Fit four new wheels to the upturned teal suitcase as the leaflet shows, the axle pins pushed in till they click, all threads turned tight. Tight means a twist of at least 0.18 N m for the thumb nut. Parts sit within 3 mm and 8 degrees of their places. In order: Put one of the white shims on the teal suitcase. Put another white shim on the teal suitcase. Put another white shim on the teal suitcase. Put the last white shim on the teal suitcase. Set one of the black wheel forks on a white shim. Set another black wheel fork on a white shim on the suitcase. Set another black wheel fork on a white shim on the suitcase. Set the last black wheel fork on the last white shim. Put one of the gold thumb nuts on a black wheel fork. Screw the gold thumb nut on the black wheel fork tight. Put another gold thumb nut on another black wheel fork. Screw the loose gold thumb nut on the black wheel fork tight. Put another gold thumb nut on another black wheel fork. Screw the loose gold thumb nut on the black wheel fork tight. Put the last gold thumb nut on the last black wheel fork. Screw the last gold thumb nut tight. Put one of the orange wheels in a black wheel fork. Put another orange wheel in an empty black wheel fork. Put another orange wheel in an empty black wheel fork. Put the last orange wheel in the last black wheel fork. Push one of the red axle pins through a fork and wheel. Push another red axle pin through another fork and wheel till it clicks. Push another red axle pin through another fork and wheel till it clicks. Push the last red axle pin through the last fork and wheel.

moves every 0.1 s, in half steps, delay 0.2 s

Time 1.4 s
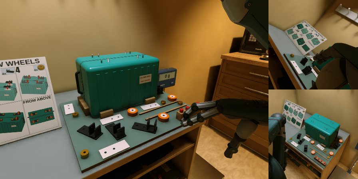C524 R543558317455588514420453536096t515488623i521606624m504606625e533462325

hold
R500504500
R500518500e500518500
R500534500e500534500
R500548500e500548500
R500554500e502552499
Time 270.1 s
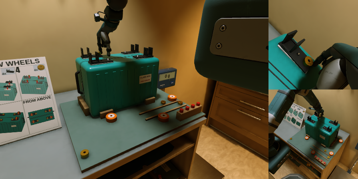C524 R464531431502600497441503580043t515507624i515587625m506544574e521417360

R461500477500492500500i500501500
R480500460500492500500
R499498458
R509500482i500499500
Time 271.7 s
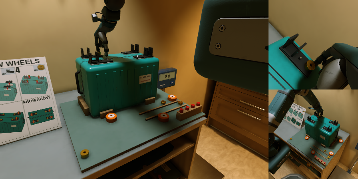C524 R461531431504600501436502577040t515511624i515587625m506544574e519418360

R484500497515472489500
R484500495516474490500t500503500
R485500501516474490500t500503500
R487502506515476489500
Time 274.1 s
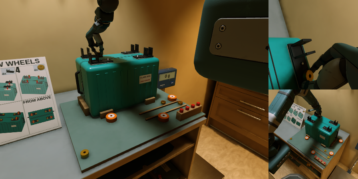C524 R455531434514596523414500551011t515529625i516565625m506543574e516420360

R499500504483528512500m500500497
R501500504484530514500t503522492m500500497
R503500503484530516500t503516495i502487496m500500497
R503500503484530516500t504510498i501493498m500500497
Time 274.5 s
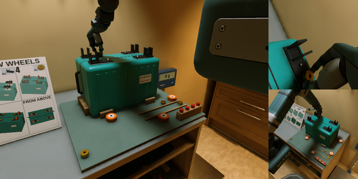C524 R455531434509599512423500564009t514530624i516563625m506544571e517421360

R504500505486530515500t505511498i501491498m500500497
R504500505488528515500t505510498i501492498m500500497
R503500503493518511500t505511497m500500497
Rt505513496i501490497m500500497
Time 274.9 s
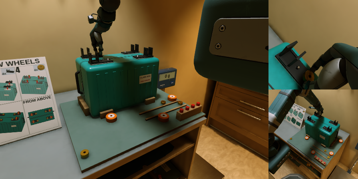C524 R456531434499600500439500579010t513529625i516563625m506544567e518421361

Rt504512497i500491498
Rt504514496i501489497m500501498
R500500500498502501500t504518495i502486496
R501502502494514508500t505520494i503484494
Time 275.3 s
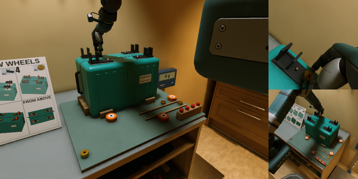C524 R456531434496600498444499583010t514529624i515563625m506544564e518421361

R503502503491524516500t505521493i503482493
R504500501490530520500t505523492
R504502501490530520500
R504502501491530522500t506520494i502484495
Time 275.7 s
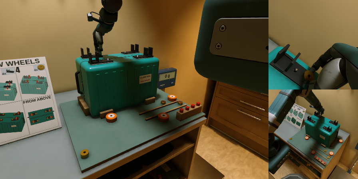C524 R456531434488599494453500589009t514529624i516562625m506545563e518421361

R504502501493530523500t506522493i502482493
R505502503494530525500t507522493
R505502503495526523500
R503504501497516516500t509522493
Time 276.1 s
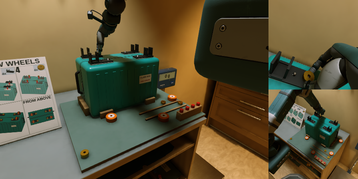C524 R456531434471595493474499597009t512530624i515563625m506545563e519420361

hold
hold
R503504501499512511500
R505504503498522524500
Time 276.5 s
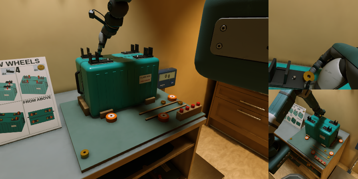C524 R456531434462592494484500599009t512530624i515563625m506545563e520419361

R506506500499526530500
R506506500500524532500t510521493
R506508500500524532500
R505508503502520531500
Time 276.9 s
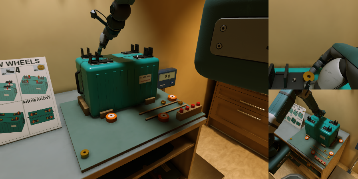C524 R456531434447585499498500600009t512531624i515564625m506545563e520419362

R505506503503514520500
hold
hold
R501502504
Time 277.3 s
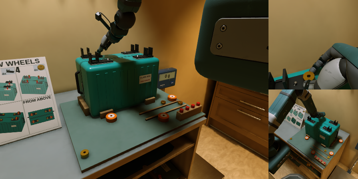C524 R457531434433574507510500600009t514530624i515564625m506545563e520421362

R501502504500500500500t506516495i502486495
Rt502505499i501495499
Rt500499500i500501500
Rt500497500i500503500
Rt500495500i500505500
Rt501493500i500506500m500499505
Rt501493500i500504500m500498507
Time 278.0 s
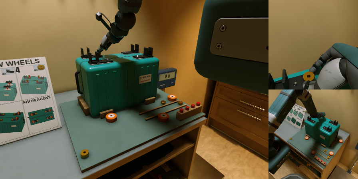C524 R457531434433574507510500600013t514528624i515566625m506545563e520421362

Rm500498508
R500500500499498498500t500496500m500500506
R499498503500492487500m500501504
R497496503500484475500t500499500m500500502
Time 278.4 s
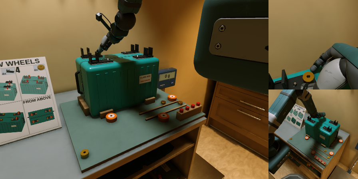C524 R457532434433574507510500600020t516522624i515571625m506542571e520421363

R495496504498480469500t500502500m500500502
R494496502500478468500
R494496502501476470500t500502500
R496496501503474472500
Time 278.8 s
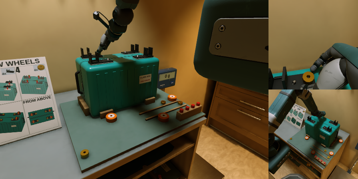C524 R456531434447585499498500600021t516521624i515571625m507543574e520420362

R496498501504474473500
R494498502504472475500
R494498502506472475500
R494498500507470477500
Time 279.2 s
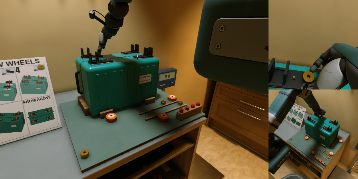C524 R456531434466594493480500598020t516522624i515571625m507543574e519420362

R496498499507470478500
R496500499507470478500
R495500497510470480500
R495500497511470482500
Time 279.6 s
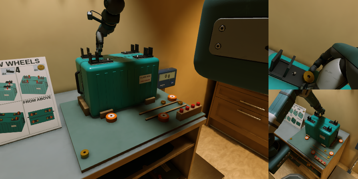C524 R456531434484598493459500591020t516522624i515571625m507543574e519421361

R497500497511470482500
R497500497513470481500
R497500497513468483500
R497500497516470484500
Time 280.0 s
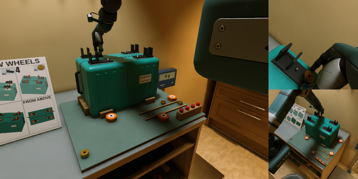C524 R456531434499600499440500580020t516522624i515571625m507543574e517421361

R497500497516470484500
R497500497516470486500
R499500496518470485500
R499500496517472488500
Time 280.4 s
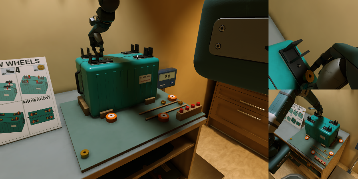C524 R455531434509599512423500564020t516522624i515571625m507543574e517421360

R499500496510482492500
hold
hold
R500500500500500500500
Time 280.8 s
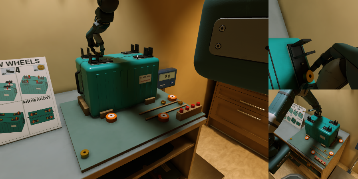C524 R455531434514596523414500551020t516522624i515571625m507543574e516421360

Rt500504500i500496500
hold
Ri500496500
Rt499503500i500496500
Rt499503500i500496500
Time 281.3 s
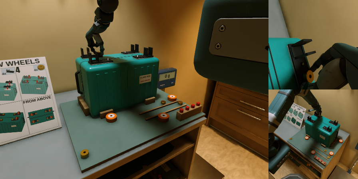C524 R455531434514596524414500551015t516525624i515568625m507543574e516421360

Rt500504500i500496500
Rt500504500i500501500
Rt500502499i500497499
Rt501505498i501493498m500501498
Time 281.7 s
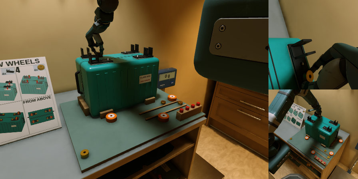C524 R455531434514596523414500551012t515528624i515566625m507543574e516420359

Rt501506498i501492498m500500497
Rt500508498i501492498m500500497
Rt500509498i501492498m500500497
Rm500500497
Rm500500497
R500500500498502501500m500500497
R501500502491512505500
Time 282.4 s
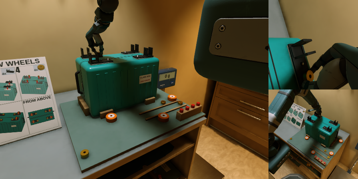C524 R455531434514596523414500551010t515529624i515563625m507544569e516421360

R501500504487522511500m500500497
R503500503484528514500
R504500505484530514500t502508498m500500497
R504500505484530514500
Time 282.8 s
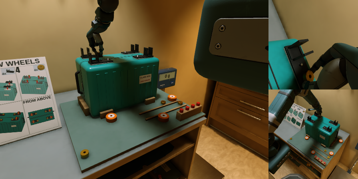C524 R455531434510599514422499562010t514529624i515563625m507544566e517421360

R503500503484530516500t503510498i501491498m500501498
R503500503486530515500t504512497i502489497
R506500504488528515500t505515496i502487496
R505500503493518511500t506517495i502485495
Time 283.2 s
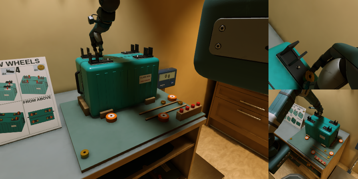C524 R455531434501600501437500578010t512529624i516563625m507544563e517421361

R503500501497508505500t506519494i502483494
Rt507519494i502482494
hold
R503500501498502501500t507519494
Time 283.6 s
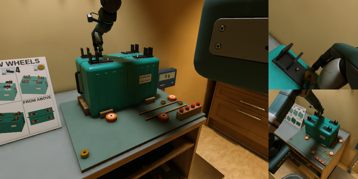C524 R455531434496600498444499583009t513529623i516563625m507545563e518421361

R503500503494512508500
R505500503491524516500
R507500502490530520500
R507500502490532520500
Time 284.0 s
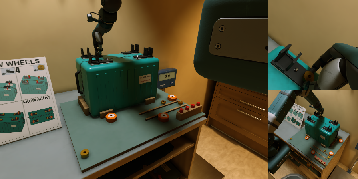C524 R456531434490599495451500587009t513529624i516562625m507545563e518421361

R507500502491530522500
R506502500493530523500
R506502500493530523500
R506502500493528523500t508519494
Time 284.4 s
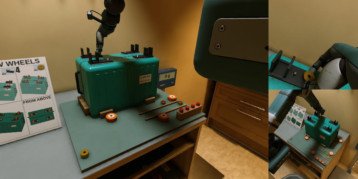C524 R456531434473596493471499596009t513529624i516563625m507545563e519420361

R505502503497518516500
hold
hold
hold
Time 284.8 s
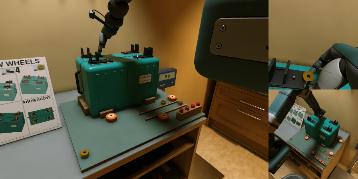C524 R457531434462592494484500599009t513530623i515562625m507545563e520420361

R498502501499510511500
R500502500497520522500
R502504499499526530500t509519494i503484494
R502504499500524532500
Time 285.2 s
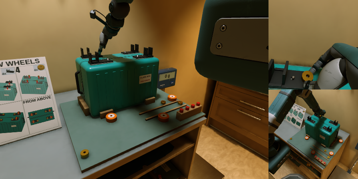C524 R457531434455589496491500600008t513530623i515562625m507545563e520419362

R500504500502522531500
R500504500502520531500
R498504501503512520500
R495502504501506508500
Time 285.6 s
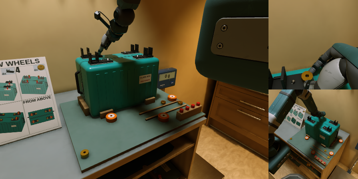C524 R457531434436577505508500600007t513531623i516562625m507545563e520420362

R495502504i502482493
hold
Rt508512497i502486496
Rt503504499i501495499
Rt500499500i501501500
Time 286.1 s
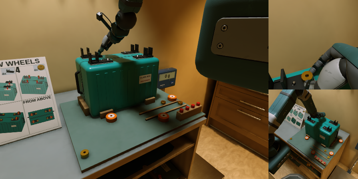C524 R457531433433574506510501599007t513532623i515563625m507545563e520421362

Rt500497500i500503500
R495502504502500499500t501495500i501505500
Rt503492501i500506500m500499505
Rt505490502m500500506
Rt504492502m500500506
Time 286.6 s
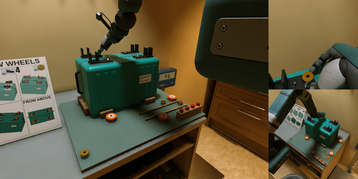C524 R457531434433574507510500600014t512527623i516568625m507544564e520421362

R503500501501498497500t503494502i499501500m499500506
R501498502500492487500t500499501m499499505
R497496503498484475500t499503500
R494496502498480469500m500500502
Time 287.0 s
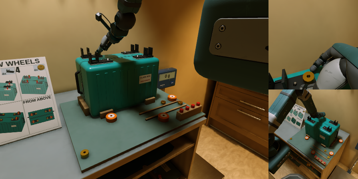C524 R457531434436576505508499600023t516519625i515571625m506543572e520421362

R494496502500478468500
R495496504501476470500
R495496504503474472500
R496498501504474473500
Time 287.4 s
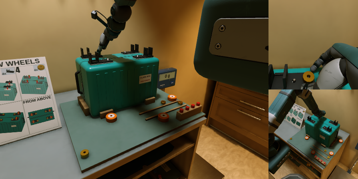C524 R456531434454589496492500600020t515522625i515571625m506543574e520420362

R496498499504472475500
R494498500506472475500
R494498500507470477500
R496500499507470478500
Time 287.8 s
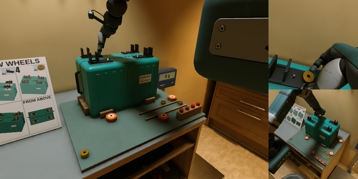C524 R456531434473596492472500596020t515522625i515571625m506543574e519420361

R496500499507470478500
R496500499510470480500
R495498497511470482500
R497500497511470482500
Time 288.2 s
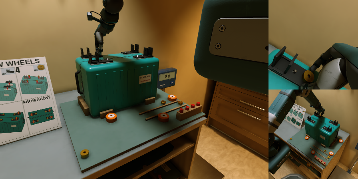C524 R456531434490599495452500587020t515522625i515571625m506543574e518421361

R497500497513470481500
R497500497513468483500
R497500497516470484500
R497500497516470484500
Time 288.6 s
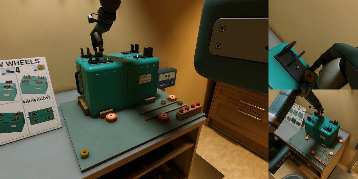C524 R456531434504600503433500574020t515522625i515571625m506543574e517421361

R497500497516470486500
R497500497518470485500
R499500496517472488500
R501500496510482492500
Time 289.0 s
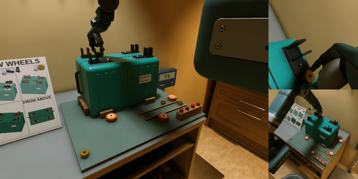C524 R455531434512598518418500558020t515522625i515571625m506543574e517421360

hold
R500500500
R500500500500500500500
R500500500t500505500i500495500
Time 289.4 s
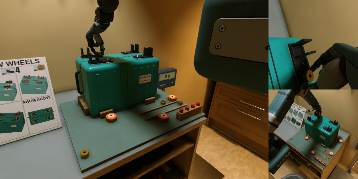C524 R455531434514596523414500551020t515522625i515571625m506543574e516420359

hold
Rt500505500i500494500
Rt500505500i500494500
Rt500506500i500494500
Ri500499500
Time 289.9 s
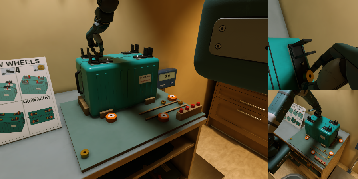C524 R455531434514596523414500551014t515526625i515567626m506543574e516420359

Rt500504499i501494499
Rt501511496i502486496m500500498
Rt502518494i504478493m500500497
Rt502521492i504477491m500500497
Rt502522493m500500497
